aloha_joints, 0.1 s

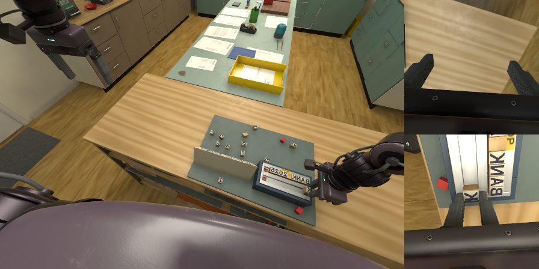R joints 108 85 -125 127 -75 -9 -130, 327 -341 106, 0 0 -100, 98 -18 0, 21. L joints -10 140 13 100 -76 47 117, 432 397 397, 0 0 -100, 0 100 0, 110. Torso joints 823. Base. Camera 124 13 662, 55 10 -83, 19 -98 0
[-0.169, 2.437, 0.220, 1.751, -1.332, 0.825, 2.034, 1.00, 1.885, 1.478, -2.188, 2.210, -1.301, -0.155, -2.264, 0.19, 0.823, 0.000, 0.000, 0.000]

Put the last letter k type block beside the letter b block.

[-0.169, 2.437, 0.220, 1.751, -1.332, 0.826, 2.034, 1.00, 1.872, 1.475, -2.194, 2.205, -1.283, -0.165, -2.270, 0.11, 0.823, 0.000, 0.000, 0.000]
